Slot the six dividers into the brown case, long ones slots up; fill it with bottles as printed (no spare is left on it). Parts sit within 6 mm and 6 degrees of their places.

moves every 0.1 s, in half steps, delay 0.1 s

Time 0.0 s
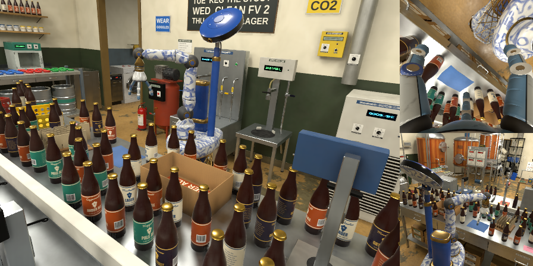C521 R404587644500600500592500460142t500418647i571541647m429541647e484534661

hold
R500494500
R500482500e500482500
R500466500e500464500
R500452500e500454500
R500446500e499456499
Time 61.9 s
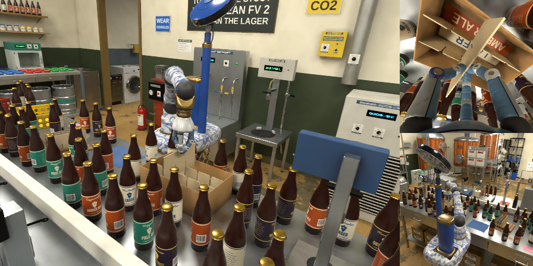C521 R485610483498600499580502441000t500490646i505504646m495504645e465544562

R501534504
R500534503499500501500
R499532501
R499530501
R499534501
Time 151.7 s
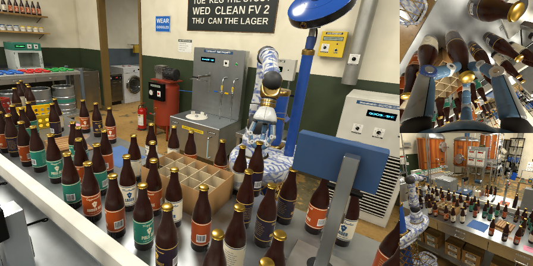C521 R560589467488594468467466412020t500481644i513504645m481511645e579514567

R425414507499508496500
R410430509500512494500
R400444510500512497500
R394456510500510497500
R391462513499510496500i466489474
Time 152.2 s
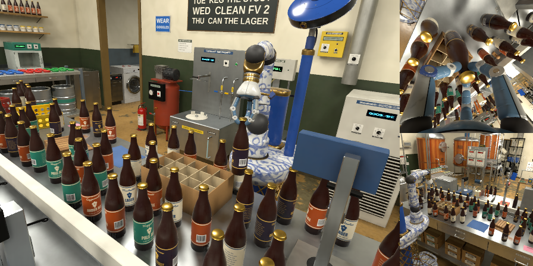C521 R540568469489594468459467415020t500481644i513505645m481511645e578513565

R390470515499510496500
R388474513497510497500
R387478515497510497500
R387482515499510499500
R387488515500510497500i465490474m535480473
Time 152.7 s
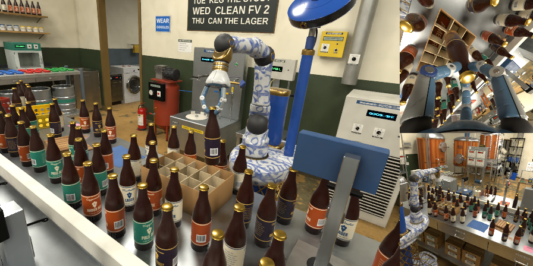C521 R511561473491594468451468419020t500481644i512505645m481511645e572513552

R388494513499510496500
R387504515497510497500
R387514515499508499500
R397530513499506499500
R410542512
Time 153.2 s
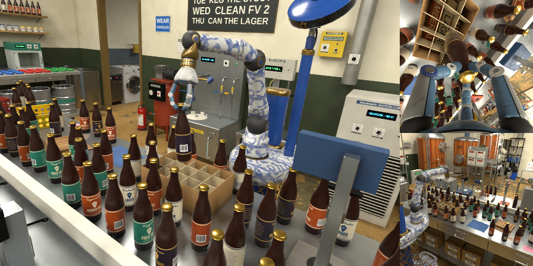C521 R478562477492595469443470424020t500482644i512506645m481511645e553520532

R434542510e460522472
R459534507e476514482
R483518503t500521488i465490474m534479474
R496504501499500501500
hold
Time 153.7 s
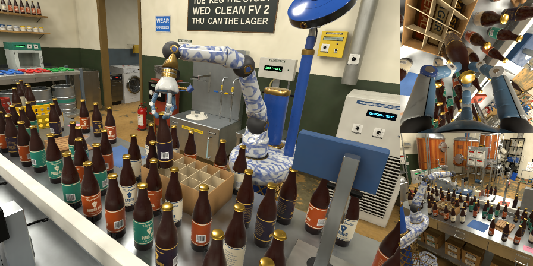C521 R465571479492594468442469424020t500482644i512506645m481511645e546524528

Ri464491473m534480473
R501496501
hold
R501498501
R503502500
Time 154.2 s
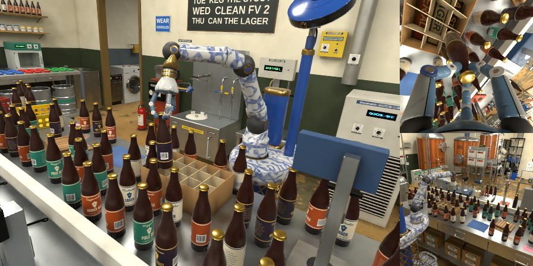C521 R465571479491594468442469424020t500482644i512506645m481511645e546524528

R501504499
R501506499
R503508500
R503506500
R501506499
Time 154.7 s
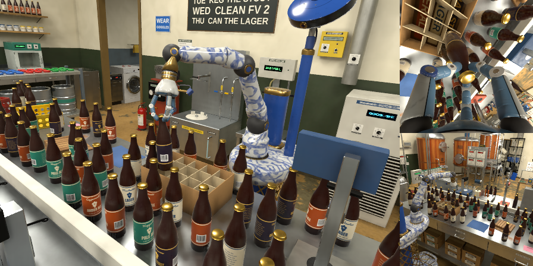C521 R466574478491594468442469424020t500482644i512506645m481511645e547523528

R500506500
R500506500t500520489i464491473m535480473
R500502500
R499500496
R497498494
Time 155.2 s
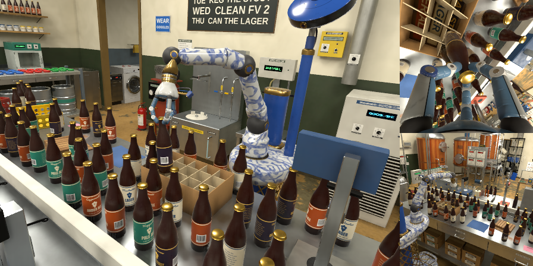C521 R465576478491594468442469424020t500482644i512506645m481511645e547524528

R496498496
R497500497
R497502500
R497500503
R494498506
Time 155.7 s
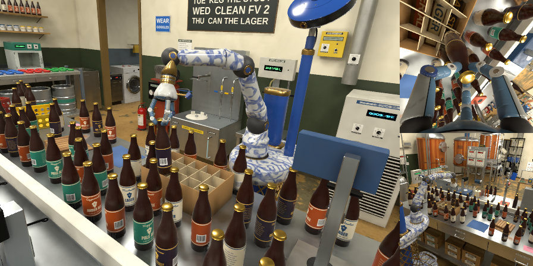C521 R464577476491594468442469424020t500482644i512506645m481511645e546524527

R496498504
R499502504t500519490i464492473m536480472
R500506503
R501504501
hold
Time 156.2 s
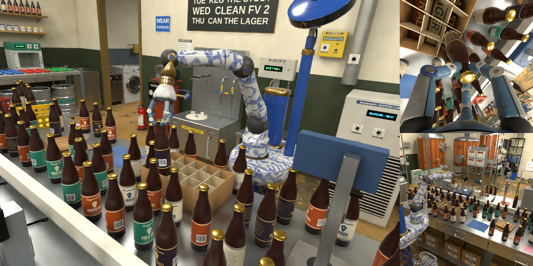C521 R463578477491594468442469424020t500482644i512506645m481511645e545524527

R501498501
hold
hold
R510500499503500506500
R520506494506500511500
R525508494506500514500
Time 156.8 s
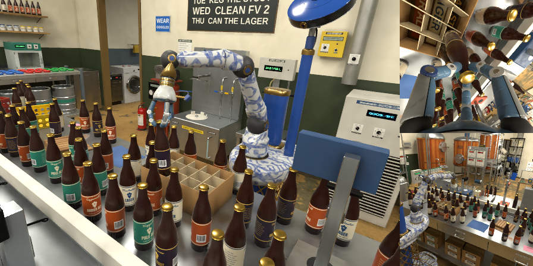C521 R464580477489594469443468424020t500482644i512506645m481511645e549523527

R525510494506500514500t500518491i463493473
R521516496506500511500
R518526496504500510500
R510542499
R503558500
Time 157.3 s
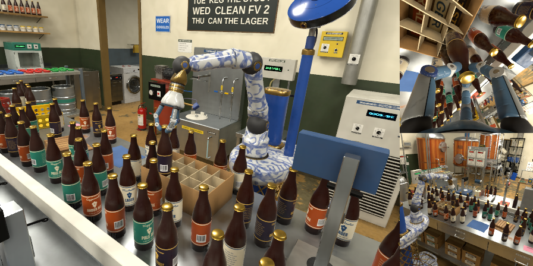C521 R469585475479594473447466423020t500482644i511507645m480511646e555520529

R500564500
R501562499m538482471
R501546501
R500532503
R501522501
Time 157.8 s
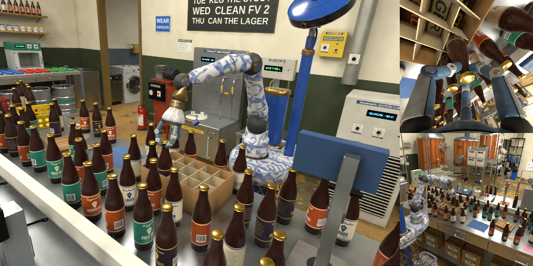C521 R470600475479594474447466422020t500482644i511508645m479510646e554521527

R501516501
R501508501
R501500501
Rt500516491m539482470
hold
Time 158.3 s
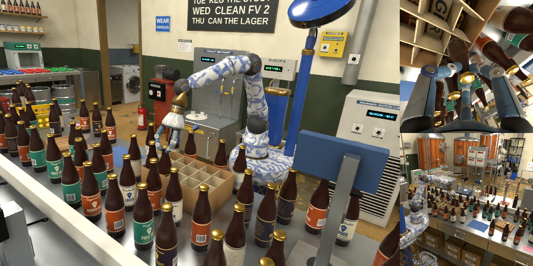C521 R470605475479594473447466423020t500482644i510508645m479511646e553522527

R500500500t500512494i473489481m531485480
Rt500504498i490497495m512495495
Rt500499500i500501500m500500501
Rt500499500i500501500m499500500
Rt500498500i501501500m499500500
Rt500498500i501501499m499500499
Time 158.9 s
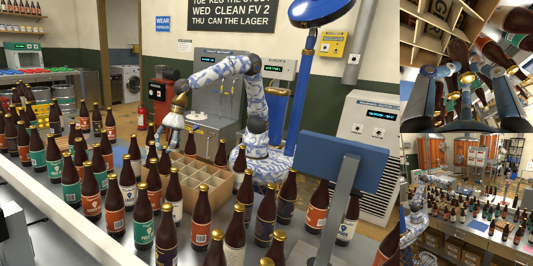C521 R470605475478594473447466423025t500480644i513508646m477512647e553522527

Rt500494501i506504500m496502500
Rt500492502i513508500m494504500
Ri514508500m496503500
Rt500496501i509504500m500501500
Ri502500500
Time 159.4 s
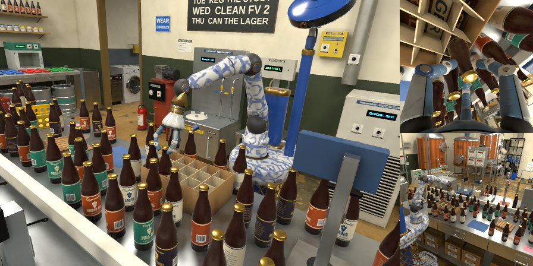C521 R470605475479594473447466423045t500472646i526516646m472516646e553522527

Rt500498500
hold
Ri499499501
hold
R500494500t500496500i503502500m497502500
R500472500t500494500i505503500m495503500
R504446499
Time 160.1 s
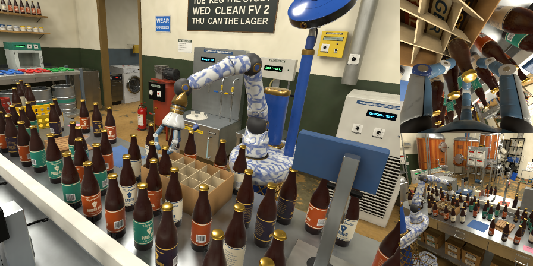C521 R470603475479594473447466423051t500466646i529517646m471517647e554521527

R524430496
R547428490
R572438484500494500500
R589454481500488500500
R597468478497486500500
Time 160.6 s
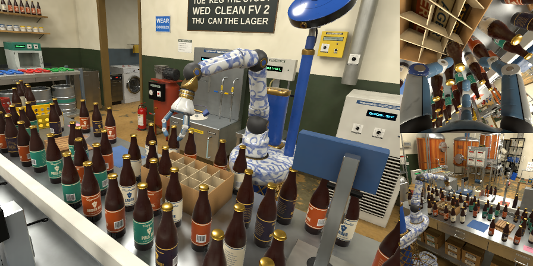C521 R481587473479594472449465421056t500464646i531518647m469518647e561517533

R602478477497484500500
R602488477499484499500
R605494477499484499500
R605498477499486499500
R605502477499486499500
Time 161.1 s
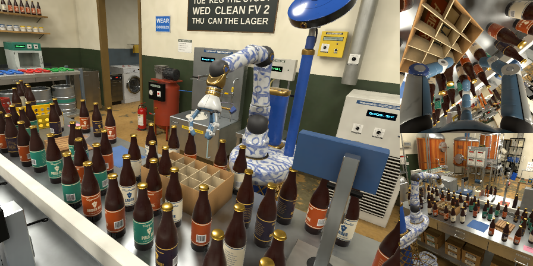C521 R508583466482593468460463416056t500464646i531518647m469518647e571513547

R603506475499484499500
R602506477497484497500
R605508477496486499500
R603508478497486500500
R602510477499486499500
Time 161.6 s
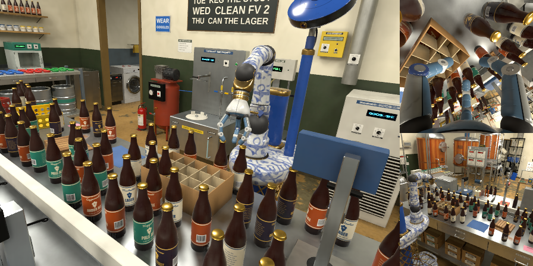C521 R535585460486592463471461413056t500464646i531518647m469518647e575513557

R603510475499486499500
R603512475499486499500
R603510475497484500500
R602512477496484499500
R602512477496486499500
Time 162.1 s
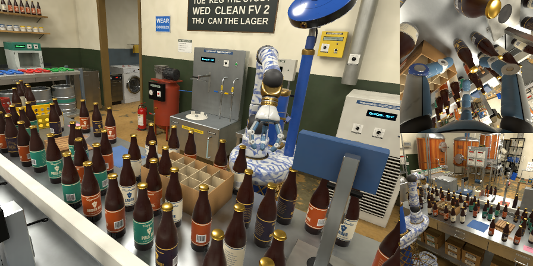C521 R563588453491591460483459410056t500464646i531518647m469518647e577513558

R599510477499488499500
R593510477499488499500
R575508481
R552506487
R528502494
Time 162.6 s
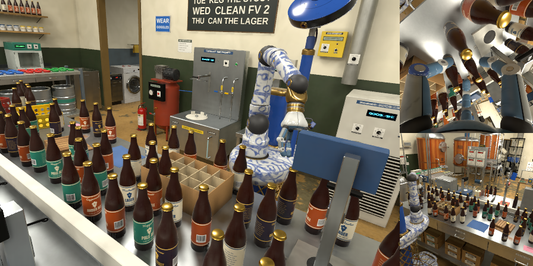C521 R586590448495591458491458410056t500464646i531518647m469518647e578513553

hold
hold
hold
R497520492t500502500i498499500m502499500
R496540484t500504500i496497500m504498500
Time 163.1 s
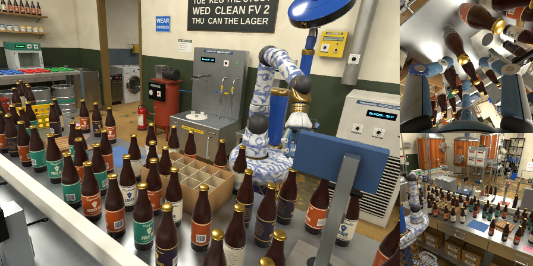C521 R588591447496591458491458410056t500464646i531518647m469518647e579513552

R497552486
R500552492t500504500i496498500m504498500
R500548497t500504500i496498500m504498500
R500542500t500504500i496498500m504498500
R499524501t500504500i496498500m504497500
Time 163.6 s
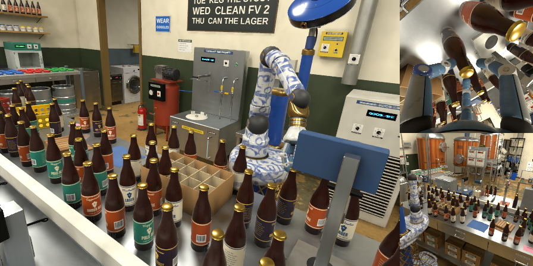C521 R588605444496591458491458410042t500471646i525514647m475515646e579513544

R499508501t500504500i496498500m504497500
Rt500504500i496498500m504497500
Rt500504500i496497500m504498500
Rt500504501i496497500m500501500
Rt500504501i496497500m499501500
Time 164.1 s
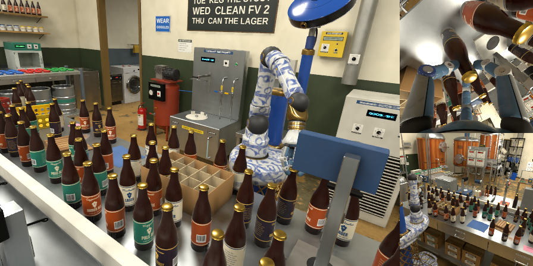C521 R588606444496591458491458410031t500476646i520511647m479512647e579514544

Rt500504500i495498500
Rt500499500i495498500
Rt500512495i486492493m515491494
Rt500521490i477486484m526485486
Rt500523488i475485481m527485483
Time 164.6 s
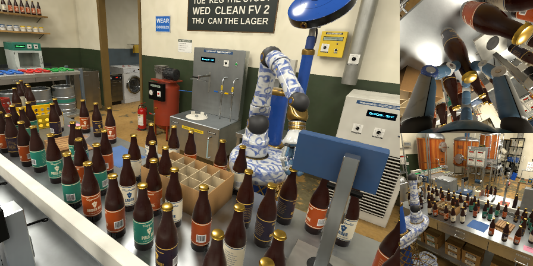C521 R588606445496591458491458410025t500480646i516509647m479512646e579514544

Rt500521489i475485482m526486484
R500498500t500521489i474485481m527485483
R500492500504500499500i473485481
R500486497510500499500t500522488i472485480m528485482
R500480497510498499500t500523487i471484478m530484481
R500470500510498499500t500526485i468483474m533483477
R497442503t500527483i466482471m535482474
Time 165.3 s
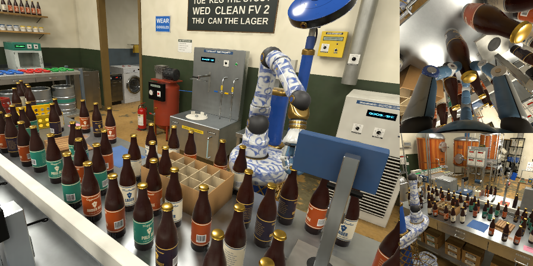C521 R588604444497593464491464407023t500482646i516508646m480510646e579514542

R494416503
R486400506t500526484
R472398509500502500500
R452404514500506500500
R435412520500512497500
